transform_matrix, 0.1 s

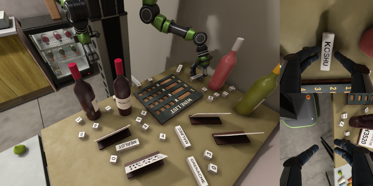R 111 -221 1015, 33 -1 -95, 95 0 33, 37, tips 0 -28 146, 12 26 146, -12 26 146. L 428 345 845, 0 0 -100, 99 -14 0, 36, tips 0 27 146, 12 -26 146, -12 -26 146. Base. Camera 764 -370 1389, -57 41 -72, 58 81 -1
right matrix: 0.001 0.946 0.325 0.111 1.000 0.001 -0.006 -0.221 -0.006 0.325 -0.946 1.015; gripper: 0.037; thumb: 0.000 -0.028 0.146; index: 0.012 0.026 0.146; middle: -0.012 0.026 0.146
left matrix: 0.145 0.989 0.002 0.428 0.989 -0.145 0.004 0.345 0.004 0.001 -1.000 0.845; gripper: 0.036; thumb: 0.000 0.027 0.146; index: 0.012 -0.026 0.146; middle: -0.012 -0.026 0.146
base: 0.000 0.000 0.000

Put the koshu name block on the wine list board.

right matrix: 0.001 0.946 0.326 0.110 1.000 0.001 -0.007 -0.221 -0.007 0.326 -0.945 1.015; gripper: 0.038; index: 0.012 0.027 0.147; middle: -0.012 0.027 0.147
left matrix: 0.144 0.990 0.003 0.428 0.990 -0.144 0.004 0.345 0.005 0.002 -1.000 0.845; gripper: 0.032; thumb: 0.000 0.023 0.146; index: 0.012 -0.022 0.146; middle: -0.012 -0.022 0.146
